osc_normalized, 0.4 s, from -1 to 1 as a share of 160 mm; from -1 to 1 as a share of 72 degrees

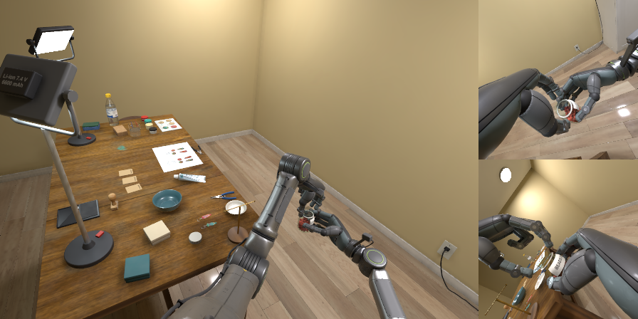R 768 91 76, 0 100 0, 100 0 0, 48, tips 18 23 148, 24 88 149, 4 88 149, -15 87 145, -33 85 130. L 767 100 129, 0 1 -100, -81 58 0, 59, tips 18 -18 148, 28 -94 149, 8 -94 149, -12 -49 76, -26 -47 68. Camera 21 190 747, 83 20 -52, 27 -96 6

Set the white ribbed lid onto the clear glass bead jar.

[0.000, 0.000, 0.000, 0.000, 0.000, 0.000, 0.42, 0.000, 0.000, 0.000, 0.000, 0.000, 0.000, 0.000, 0.000, 0.000, 0.000, 0.000, 0.000, 0.000, 0.000, 0.000, -0.165, 0.396, 0.281, -0.001, 0.002, 0.042, -0.14, 0.000, 0.000, 0.000, 0.000, 0.000, 0.000, 0.000, 0.000, 0.000, 0.000, 0.004, 0.014, 0.000, 0.002, 0.007]
